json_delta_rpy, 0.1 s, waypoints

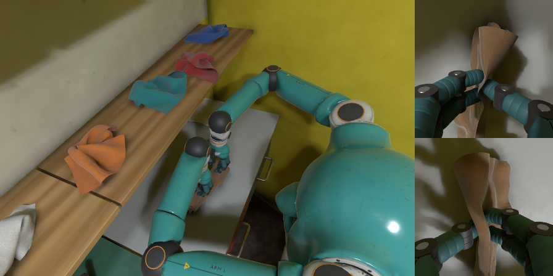R 439 -127 905, 10 2 -99, -99 10 -10, 0, tips 0 -8 143, 12 7 145, -12 8 145. L 455 -11 906, 11 -3 -99, 99 -8 11, 0, tips 0 7 144, 12 -7 145, -12 -8 145. Base. Camera 173 393 1659, 34 -61 -71, -91 -42 -7

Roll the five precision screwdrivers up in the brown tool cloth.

{"right": {"position": {"x": -0.3, "y": 0.0, "z": 0.4}, "rotation": {"roll": 0.2, "pitch": 0.6, "yaw": 0.0}, "thumb": {"thumb_x": 0.0, "thumb_y": 2.2, "thumb_z": -0.9}, "index": {"index_x": 0.0, "index_y": -1.7, "index_z": -0.8}, "middle": {"middle_x": 0.0, "middle_y": -1.2, "middle_z": -0.6}}, "left": {"position": {"x": -0.2, "y": 0.2, "z": 0.7}, "rotation": {"roll": 0.1, "pitch": 0.2, "yaw": 0.0}, "thumb": {"thumb_x": 0.0, "thumb_y": -1.4, "thumb_z": -0.6}, "index": {"index_x": 0.0, "index_y": 1.2, "index_z": -0.6}, "middle": {"middle_x": 0.0, "middle_y": 1.3, "middle_z": -0.7}}, "base": {"forward": 0.6, "left": 0.2, "turn_left": 0.0}}
